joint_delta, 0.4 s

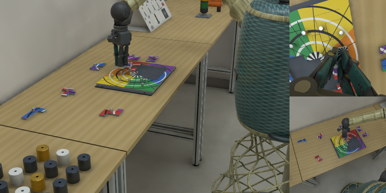R joints 138 50 32 114 -68 -64 4, 668 -325 77, 1 1 -100, 64 -77 0, 11. Torso joints 533. Base. Camera 485 1478 747, 4 -90 -43, -100 -4 -1

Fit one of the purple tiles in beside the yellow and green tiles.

R560551466605467485547496 B500500500
